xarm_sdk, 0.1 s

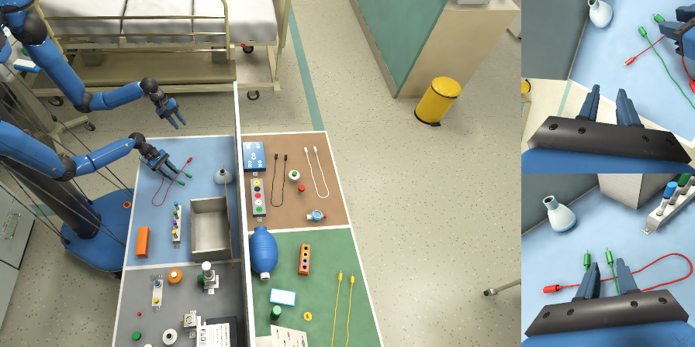R 515 -35 48, 65 -40 -64, -52 -85 0, 32. L 546 174 169, 48 -23 -85, -87 -24 -43, 32. Base. Camera 834 -891 1338, 6 55 -83, 100 -4 4
right.set_servo_cartesian([514.7, -34.8, 47.9, 180.0, -49.9, -31.5])
right.set_gripper_position(286)
left.set_servo_cartesian([545.7, 173.7, 169.0, -153.2, -18.5, -83.8])
left.set_gripper_position(286)
base.move(0.0, 0.0, 0.0)

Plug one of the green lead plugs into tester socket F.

right.set_servo_cartesian([527.5, -48.0, 32.6, 180.7, -49.9, -27.1])
left.set_servo_cartesian([545.6, 173.3, 169.1, -153.2, -18.5, -83.8])
